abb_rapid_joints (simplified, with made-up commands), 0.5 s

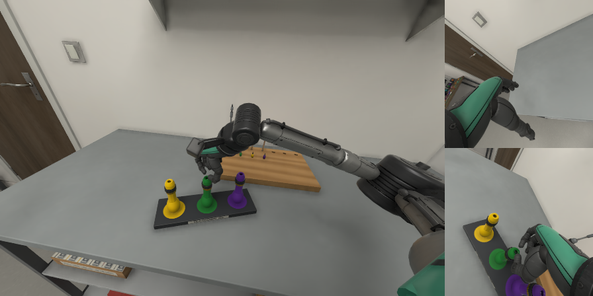R joints 81 56 -61 126 64 -82 46, 471 -121 135, -2 0 -100, 94 34 -2, 7, tips 17 32 106, 18 63 107, 6 44 69, -10 41 63, -21 40 57. L joints 86 66 -39 105 74 -99 30, 508 329 287, 0 0 -100, -100 0 0, 96, tips 15 12 123, 21 -106 124, 4 -106 125, -13 -107 122, -28 -104 102. Torso joints 224. Base. Head -20 23. Camera 155 -33 434, 79 -32 -52, -35 -94 5
T_ROB_R: MoveAbsJ [81.2,56.1,-61.3,126.1,64.4,-81.6,46.0], v10, fine, tool0;
T_ROB_R: g_MoveTo 6.5;
T_ROB_R: Set_thumb [17.4,31.8,106.4];
T_ROB_R: Set_index [17.9,62.6,107.1];
T_ROB_R: Set_middle [6.2,44.1,68.9];
T_ROB_R: Set_ring [-10.1,40.7,62.5];
T_ROB_R: Set_little [-21.3,39.6,57.4];
T_ROB_L: MoveAbsJ [86.1,65.9,-38.7,105.4,73.6,-98.9,29.6], v10, fine, tool0;
T_ROB_L: g_MoveTo 96.0;
T_ROB_L: Set_thumb [15.1,12.0,123.1];
T_ROB_L: Set_index [21.1,-105.7,124.2];
T_ROB_L: Set_middle [4.0,-106.2,125.3];
T_ROB_L: Set_ring [-12.5,-106.9,121.5];
T_ROB_L: Set_little [-28.1,-104.4,102.2];
Set_torso [223.6];
Set_base [0.0,0.0,0.0];
Set_head [-20.5,23.0];

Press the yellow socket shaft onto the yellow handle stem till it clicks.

T_ROB_R: MoveAbsJ [81.3,58.8,-59.2,118.6,66.5,-80.3,40.2], v150, fine, tool0;
T_ROB_R: g_MoveTo 12.9;
T_ROB_R: Set_thumb [17.4,27.2,106.1];
T_ROB_R: Set_index [17.5,67.3,107.4];
T_ROB_R: Set_middle [6.2,44.0,74.3];
T_ROB_R: Set_ring [-10.0,40.6,65.4];
T_ROB_R: Set_little [-21.1,39.1,59.1];
T_ROB_L: MoveAbsJ [86.0,66.0,-38.7,105.5,73.6,-98.7,29.6], v10, fine, tool0;
Set_base [-0.2,0.1,0.0];
